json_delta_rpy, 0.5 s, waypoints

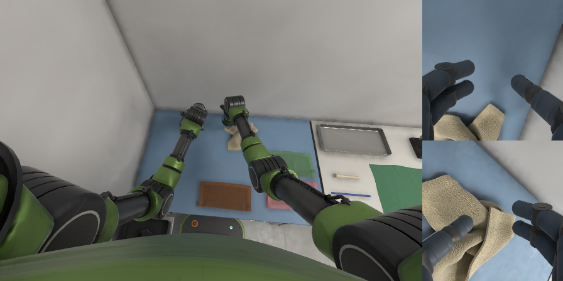R 666 -81 898, 47 -37 -80, 51 -63 59, 40, tips 0 -29 145, 12 28 147, -12 28 147. L 620 117 918, 18 0 -98, 98 8 18, 37, tips 0 28 145, 12 -26 147, -12 -27 147. Base. Head 6 63. Camera 98 7 1752, 45 5 -89, 10 -99 0

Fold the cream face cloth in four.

{"right": {"position": {"x": 5.3, "y": -1.5, "z": -10.1}, "rotation": {"roll": 2.2, "pitch": -3.1, "yaw": -20.4}, "thumb": {"thumb_x": 0.0, "thumb_y": -0.3, "thumb_z": 0.0}, "index": {"index_x": 0.0, "index_y": -0.2, "index_z": 0.4}, "middle": {"middle_x": 0.0, "middle_y": -0.2, "middle_z": 0.4}}, "left": {"position": {"x": -1.6, "y": -0.8, "z": -1.5}, "rotation": {"roll": -0.1, "pitch": 0.6, "yaw": 0.0}, "grip": 0.30, "thumb": {"thumb_x": 0.0, "thumb_y": 0.0, "thumb_z": 0.3}, "index": {"index_x": 0.0, "index_y": -0.4, "index_z": 0.1}, "middle": {"middle_x": 0.0, "middle_y": 0.1, "middle_z": -0.1}}, "head": {"pan": 0.1, "tilt": 0.0}}
